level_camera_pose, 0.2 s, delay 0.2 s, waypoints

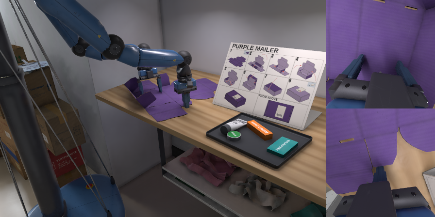R 62 547 1179, 1 100 -1, 93 -1 37, 0. L -112 541 1373, 9 97 -23, -93 0 -36, 94. Base. Camera 559, -4 43 90, 100 9 0
R515637545501600499593499537000 L472635593509597477407500464094 B500500500

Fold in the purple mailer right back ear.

R515631548497600507593500536000 L471639593509597477407500464094
